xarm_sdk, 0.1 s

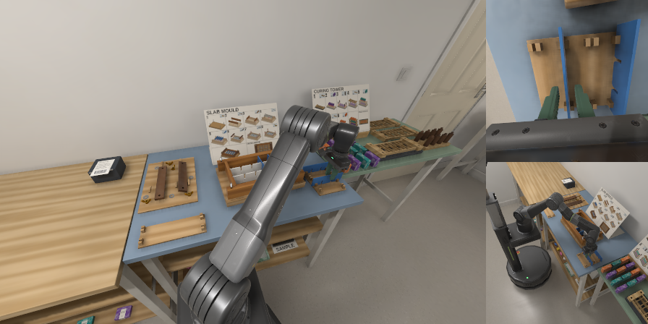R 412 -591 910, 0 0 -100, 100 0 0, 24. Base. Camera -85 -26 1490, 76 -20 -62, -26 -97 0
arm.set_servo_cartesian([411.6, -591.4, 910.1, -179.9, 0.0, 90.0])
arm.set_gripper_position(187)
base.move(0.0, 0.0, 0.0)

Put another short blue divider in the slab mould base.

arm.set_servo_cartesian([411.7, -590.9, 896.3, -179.9, 0.0, 90.0])
base.move(0.1, 0.1, 0.0)
